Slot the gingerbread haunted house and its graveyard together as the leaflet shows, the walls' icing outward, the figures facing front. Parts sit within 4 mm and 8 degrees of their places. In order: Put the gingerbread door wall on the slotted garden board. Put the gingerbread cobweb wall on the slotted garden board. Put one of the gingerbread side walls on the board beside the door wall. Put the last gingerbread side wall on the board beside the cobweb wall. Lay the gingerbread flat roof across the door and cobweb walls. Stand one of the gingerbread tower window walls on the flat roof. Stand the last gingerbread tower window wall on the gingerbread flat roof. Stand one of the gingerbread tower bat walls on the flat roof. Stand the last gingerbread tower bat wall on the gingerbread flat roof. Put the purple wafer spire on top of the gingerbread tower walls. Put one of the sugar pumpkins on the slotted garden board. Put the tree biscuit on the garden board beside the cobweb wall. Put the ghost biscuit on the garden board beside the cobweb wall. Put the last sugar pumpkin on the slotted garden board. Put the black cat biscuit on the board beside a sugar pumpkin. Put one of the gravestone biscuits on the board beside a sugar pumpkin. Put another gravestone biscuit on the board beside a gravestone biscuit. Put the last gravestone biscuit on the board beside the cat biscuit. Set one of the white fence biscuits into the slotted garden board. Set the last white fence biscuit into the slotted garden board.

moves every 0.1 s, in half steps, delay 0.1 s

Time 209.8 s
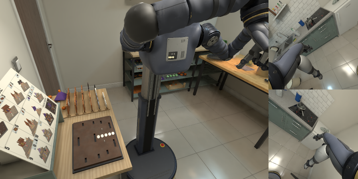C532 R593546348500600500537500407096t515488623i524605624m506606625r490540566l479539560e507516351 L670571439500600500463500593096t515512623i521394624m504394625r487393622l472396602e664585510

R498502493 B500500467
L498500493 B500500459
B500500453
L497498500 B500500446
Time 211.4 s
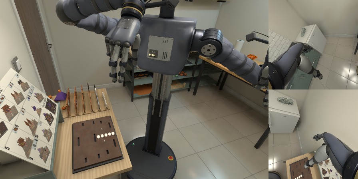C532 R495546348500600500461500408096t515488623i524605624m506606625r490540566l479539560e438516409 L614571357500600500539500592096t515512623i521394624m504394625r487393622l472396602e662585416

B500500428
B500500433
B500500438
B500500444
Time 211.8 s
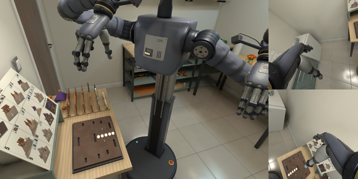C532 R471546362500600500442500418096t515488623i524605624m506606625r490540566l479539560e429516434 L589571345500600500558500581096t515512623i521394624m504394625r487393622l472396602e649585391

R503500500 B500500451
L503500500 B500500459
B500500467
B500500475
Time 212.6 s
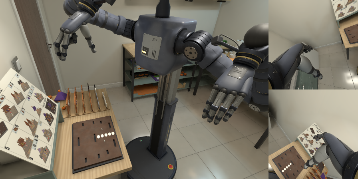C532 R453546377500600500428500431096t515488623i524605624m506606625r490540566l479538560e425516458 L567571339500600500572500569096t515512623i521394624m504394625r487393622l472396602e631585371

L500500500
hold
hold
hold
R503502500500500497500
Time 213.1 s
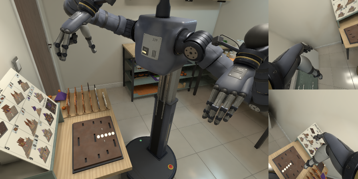C532 R454546377500600500428500431096t515488623i524605624m506606625r490540566l479538560e425516458 L567571339500600500572500569096t515512623i521394624m504394625r487393622l472396602e631585371

R510506497497500490500
R516512495495500484500
R525518494492502474500
R535522494491504463500e485530506
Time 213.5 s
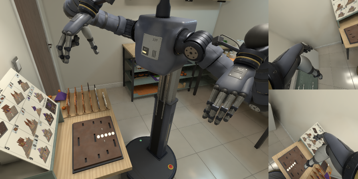C532 R458548376512599497428507431096t515488623i524605624m506606625r490540566l479539560e423520458 L567571339500600500572500569096t515512623i521394624m504394625r487393622l472396602e631585371

R542522495491504453500e483536509
R551520494490506444500e481546511
R556516496489510436500e480556513
R560504498491514427500e479562517
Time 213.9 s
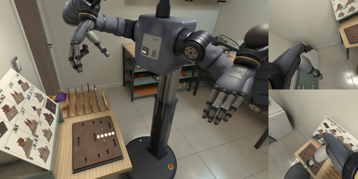C532 R468552374545589489431527433096t515488623i524605624m506606625r490540566l479539560e421526459 L567571339500600500572500569096t515512623i521394624m504394625r487393622l472396602e631585371

R561492499494518417500e481568518
R556480503498522408500e482576524
R544466506502524400500e484580531
R528452509508526392500e487588536
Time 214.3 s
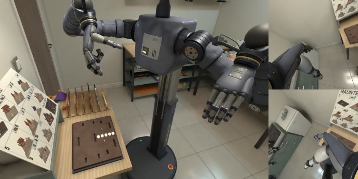C532 R484546374590536475456568442096t515488623i524605624m506606625r490540566l479539560e416545465 L567571339500600500572500569096t515512623i521394624m504394625r487393622l472396602e631585371

R507440511513530386500e490590545
R484434511517530379500e495590552
R455434513524530374500
R427438516529528371500
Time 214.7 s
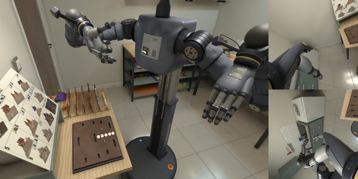C532 R481529375579461453518588457096t515488623i524605624m506606625r490540566l479539560e414564476 L567571339500600500572500569096t515512623i521394624m504394625r487393622l472396602e631585372

R400450518532524368500
R377468521532522363500
R359492525532520360500
R349518532531516359500
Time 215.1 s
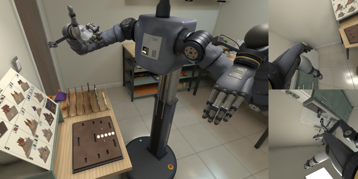C532 R452521378507430429584543466096t515488623i524605624m506606625r490540566l479539560e417579491 L567571339500600500572500569096t515512623i521394624m504394625r487393622l472396602e631585372

R345544540528514360500
R349568548527514361500
R359588555521516365500
R373606563514518367500e542538580
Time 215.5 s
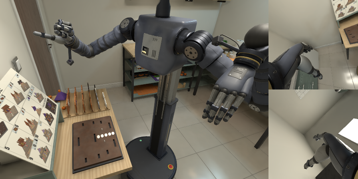C532 R421533386449467421585467459096t515488623i524605624m506606625r490540566l479539560e422587505 L567571339500600500572500569096t515512623i521394624m504394625r487393622l472396602e631585372

R392620571512520370500e540524579
R411624575508522375500e538512578
R433628580507526384500e538504572
R451628583506532391500e534496567
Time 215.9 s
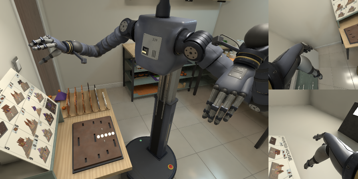C532 R399561402437533429518418446096t515488623i524605624m506606625r490540566l479539560e431592522 L567571339500600500572500569096t515512623i521394624m504394625r487393622l472396602e631585371

R464630586510536402500e528488562
R473632590516540417500e524482557
R482630595527540432500e520478549
R491620597533538444500e515474542
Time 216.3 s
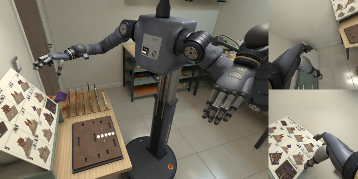C532 R392591422459575449449434444096t515488623i524605624m506606625r490540566l479539560e437590537 L567571339500600500572500569096t515512623i521394624m504394625r487393622l472396602e631585371

R502608595534536450500
R510594591533532457500
R515578585530528465500
R518564577526526470500
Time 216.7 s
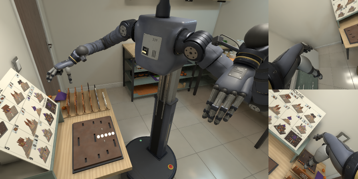C532 R394614443480595477419471450096t515488623i524605624m506606625r490540566l479539560e440584545 L567571339500600500572500569096t515512623i521394624m504394625r487393622l472396602e631585371

R521550567525522474500
R520538556522518479500
R516528545518514483500
R513520533514510488500
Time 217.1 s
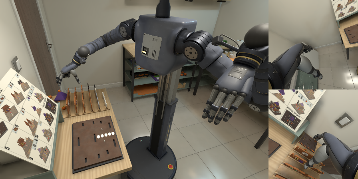C532 R399625458496600495408494461096t515488623i524605624m506606625r490540566l479539560e442580549 L567571339500600500572500569096t515512623i521394624m504394625r487393622l472396602e631585371

R507510521508506493500
R503504510
hold
hold
